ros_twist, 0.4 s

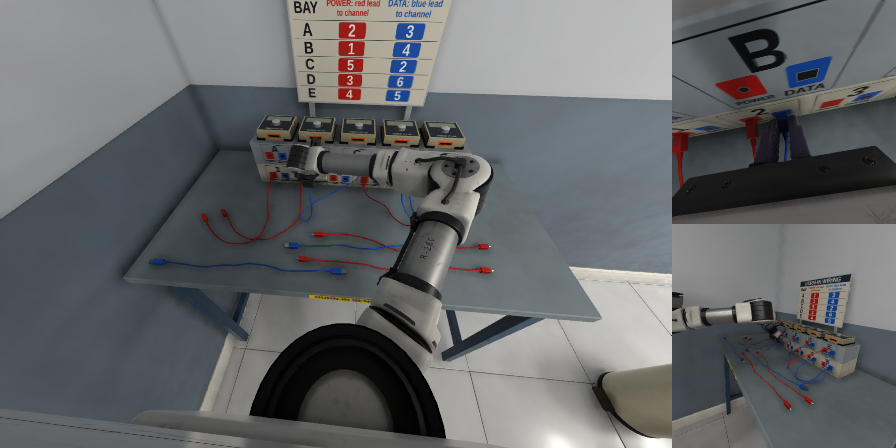R 867 138 41, 63 1 -78, 1 -100 0, 14. Base. Head 5 50. Camera 246 7 545, 64 6 -76, 9 -100 0

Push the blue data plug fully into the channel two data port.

twist: {linear: {x: -0.012, y: 0.001, z: 0.000}, angular: {x: 0.00, y: 0.00, z: 0.00}}
gripper: {position: 0.000}
cmd_vel: {linear: {x: 0.000, y: 0.000}, angular: {z: 0.000}}
head: {pan: 0.00, tilt: 0.00}
